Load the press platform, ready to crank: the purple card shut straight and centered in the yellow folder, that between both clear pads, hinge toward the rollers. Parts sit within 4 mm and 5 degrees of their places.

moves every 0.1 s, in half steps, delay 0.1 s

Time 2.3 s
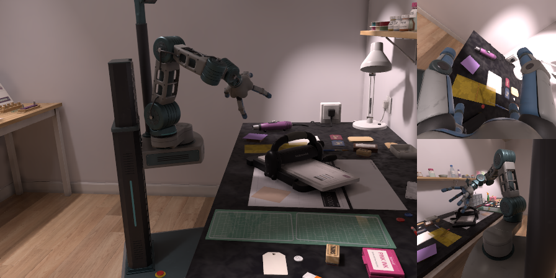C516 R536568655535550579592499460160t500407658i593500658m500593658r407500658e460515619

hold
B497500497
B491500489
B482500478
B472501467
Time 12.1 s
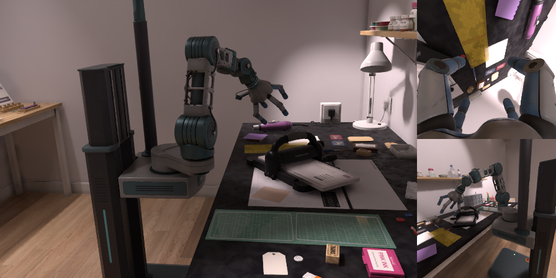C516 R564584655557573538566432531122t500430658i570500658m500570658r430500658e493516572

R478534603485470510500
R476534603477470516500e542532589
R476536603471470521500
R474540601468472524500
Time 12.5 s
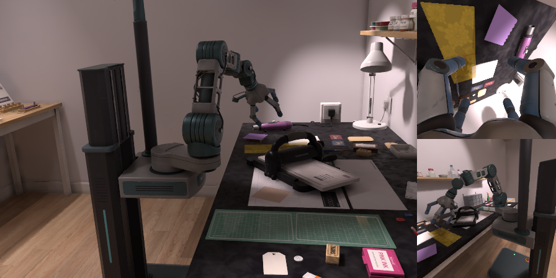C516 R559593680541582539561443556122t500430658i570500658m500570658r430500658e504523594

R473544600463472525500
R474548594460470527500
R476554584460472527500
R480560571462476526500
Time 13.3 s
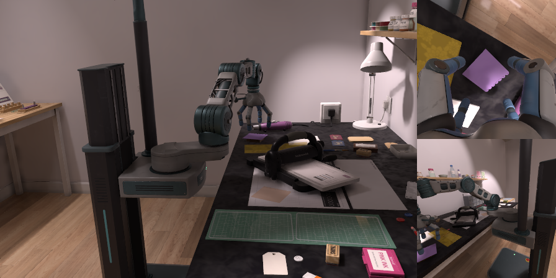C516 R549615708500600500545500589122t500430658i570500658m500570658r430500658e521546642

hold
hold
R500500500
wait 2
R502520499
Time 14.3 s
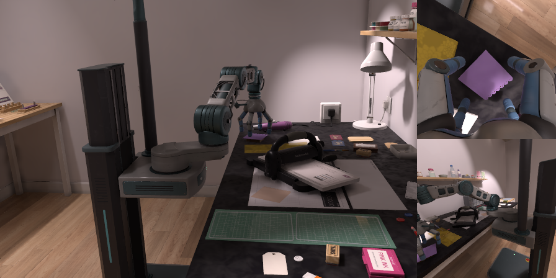C516 R550622709500600500545500589122t500430658i570500658m500570658r430500658e521548643

R502530499e504518502
R502518499
hold
hold
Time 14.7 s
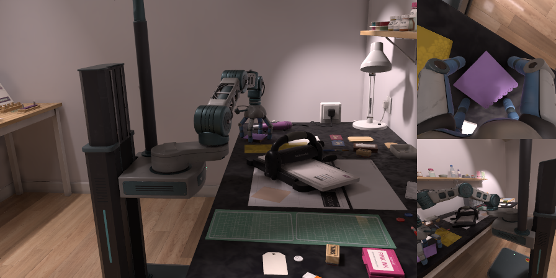C516 R550628708500600500545500589122t500430658i570500658m500570658r430500658e522551643

hold
Rt500505500i494500500m500494500r506500500
Rt500511500i488500500m500488500r512500500
Rt500511500i488500500m500488500r512500500
Rt500501500i498500500m500497500r502500500
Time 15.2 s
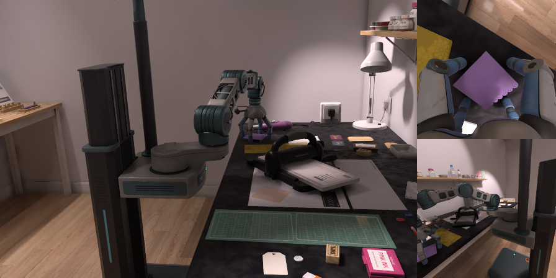C516 R550628708500600500545500589107t500437658i563500658m500563658r437500658e522551643

Rt500501500i497500500m500497500r503500500
Rt500502500
Ri497500500m500497500r503500500
Ri498500500r502500500
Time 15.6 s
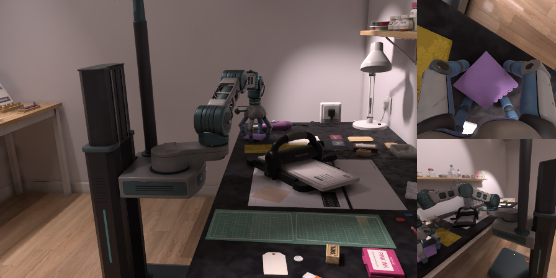C516 R550628708500600500545500589098t500441658i559500658m500558658r441500658e522551643

Ri497500500m500497500r503500500
Rt500501500
R500496500t500502500
R500480500
R500462500
R500452500
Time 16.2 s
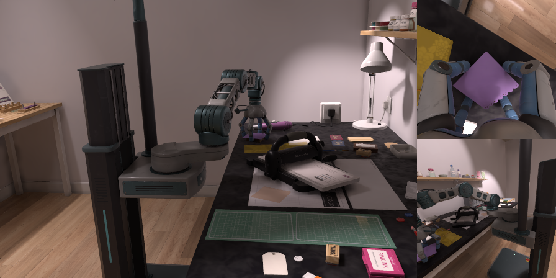C516 R550625708500600500545500589096t500442658i558500658m500557658r442500658e522550643

R499456498
R500472500
hold
hold
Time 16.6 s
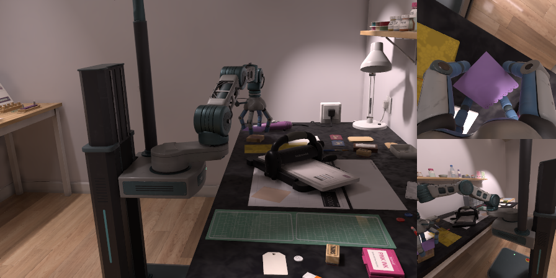C516 R550618708500600500545500589096t500442658i558500658m500557658r442500658e521547642

hold
R495482488500494500500
R493466475500484500500
R492466468500470500500
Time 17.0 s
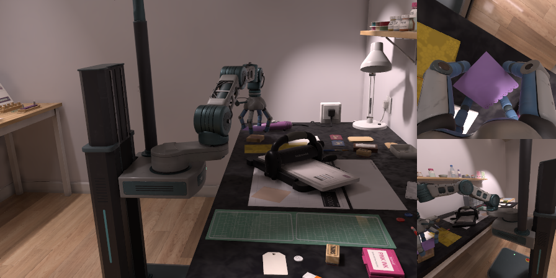C516 R550616707500600500542500591096t500442658i558500658m500557658r442500658e521545640

R492482468500458500500
R492490468498452501500
R492490465498450501500
R492492462500448500500
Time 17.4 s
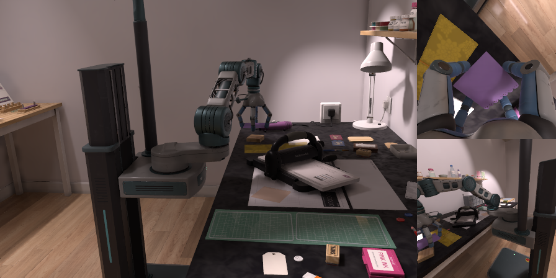C516 R548612700500600500512500599096t500442658i558500658m500557658r442500658e520541633

R493496459500444500500
R494496458500442500500
R494498458497442500500m500498500
R494498458499442498500e491490464
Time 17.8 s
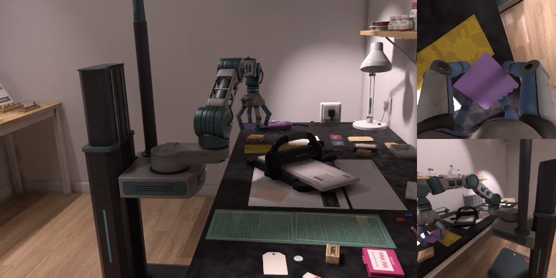C516 R546611692500600500471500596096t500442658i558500658m500557658r442500658e518537625

R494498458500442500500e493490459
R499498454498442501500e496490464
R501500458498442501500r502501500
R507500461500444500500r502501500
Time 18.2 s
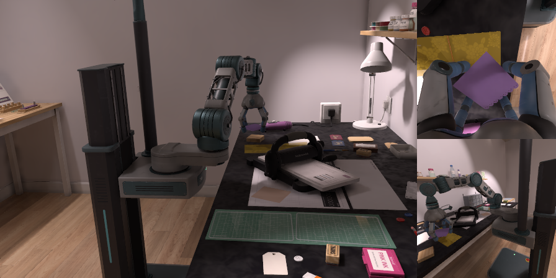C516 R546611682500600500433500575096t500442658i558500658m500557658r442500658e517534616

R510502461500446500500i498501500r502501500
R513504466498448501500i498501500r502501500
R516508469498450501500i498501500r502501500
R518512475500454500500i498501500r502501500
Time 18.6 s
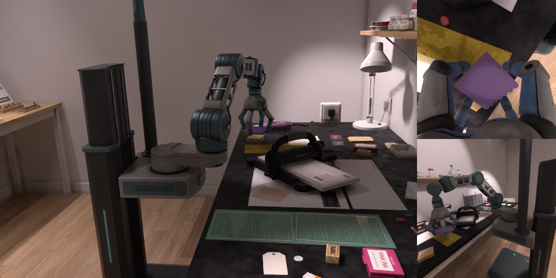C516 R548611675500600500409500542096t500442658i558500658m500557658r443500658e517533611

R518518480500458500500i498501500r502501500
R513528487500464500500i498501500r502501500
R511534494500470500500i498501500r502501500
R505522496499482498500i498501500r502501500
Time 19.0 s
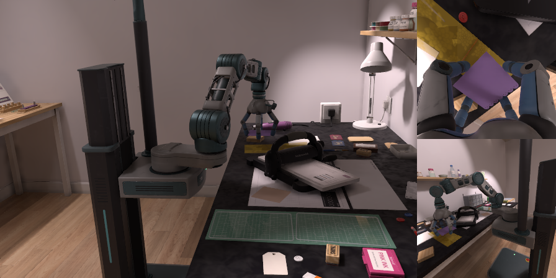C516 R551616671500600500401500514096t500442658i558500658m500557658r443500658e518534610

R502508499i498501500r502501500
Ri498501500r502501500
Ri498501500r502501500
Ri498501500r502501500
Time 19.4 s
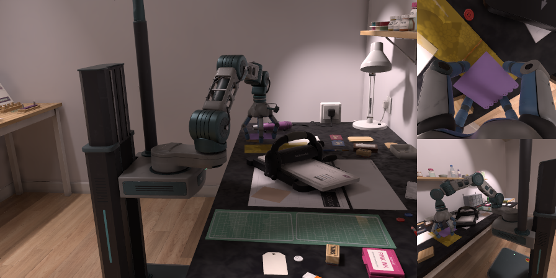C516 R552618671500600499400500509096t500442658i558500658m500557658r443500658e518534610

Ri498501500r502501500
Ri498501500r502501500
Ri498501500r502501500
R500504500i498501500r502501500
R500526500503500500500i498501500r502501500
R498550501i498501500r502501500
R498554501i498501500r502501500
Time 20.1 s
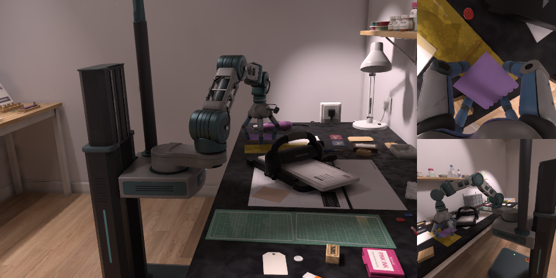C516 R552622671500600500400500509096t500442658i558500658m500557658r443500658e519536611

R498542501i498501500r502501500
R502524499i498501500r502501500
R502508499i498501500r502501500e500510497
Ri498501500r502501500
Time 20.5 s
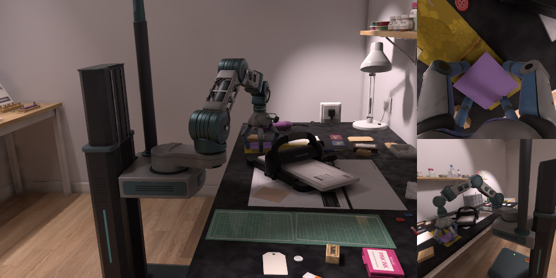C516 R551629671500600500400500509096t500442658i558500658m500557658r443500658e519538612

Ri498501500r502501500
Rt500500499i498501500m500499500r501501500
Rt500500499i499500500
Rt500499500i501500500m500501500r499500500
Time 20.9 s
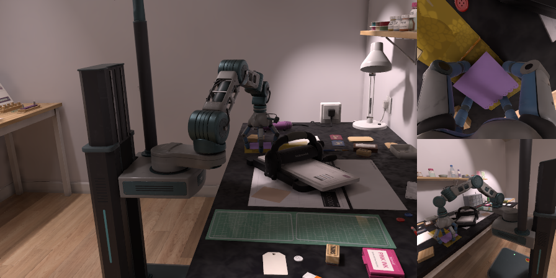C516 R551629671500600500400500509096t500442657i558500658m500557658r443500658e519539611

Rt500497501i504500500m500504500r497500500
Rt500495501i506500500m500506500r494500500
Rt500495500i506500500m500508500r494500500
Rt500496500
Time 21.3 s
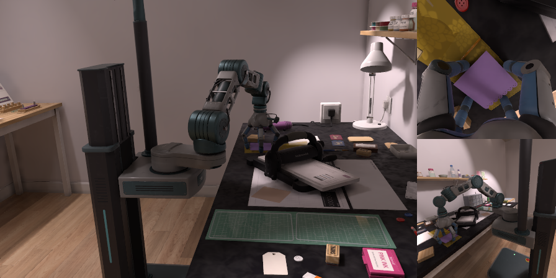C516 R551629671500600500400500509102t500439658i561500658m500560658r440500658e519539611

R500500500t500497500
R500496500t500499500
R500472500
R500448500t500501500m500499500
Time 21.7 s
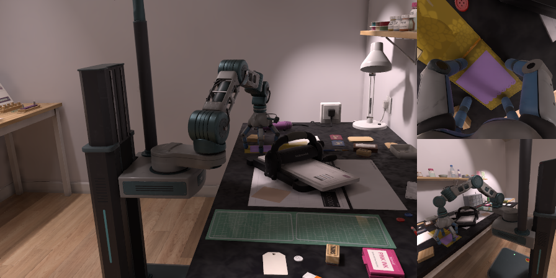C516 R551629671500600500400500509111t500435658i564500658m500565658r436500658e519538611

R500436500
R500440500
R500464500
R502486499
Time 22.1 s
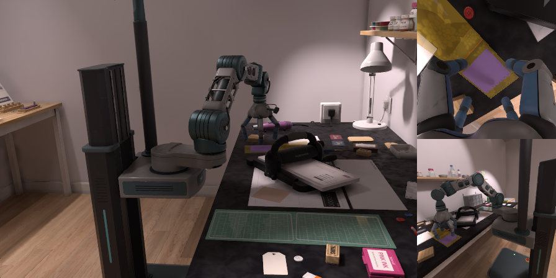C516 R551616671500600501400500509110t500435658i565500658m500564658r436500658e518534609

R500498500
hold
hold
hold
Rm500501500r499500500
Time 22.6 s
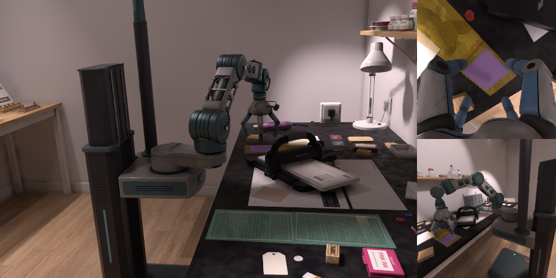C516 R551616671500600500400500509110t500435658i564500658m500564658r436500658e518534609

Rt500496501i509500500m500505501r491500500
Rt500486502i524500498m500514502r473500498
Rt500481501i547500488m500523501r454500490
Rt500477499i546500484m500523499r454500484
Rt500484498i533500485m500516498
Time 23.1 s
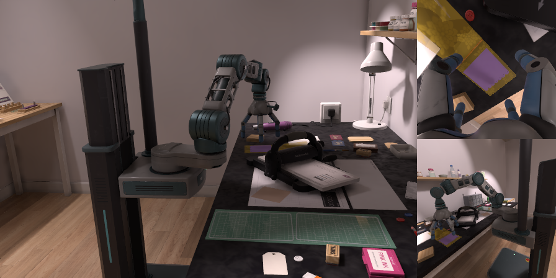C516 R551616671500600500400500509144t500419659i597500654m500582659r402500654e518534609

Rr485500489
Rt500498499i507500494r491500492
Ri505500496
R498496494500504500500t500506500m500494500
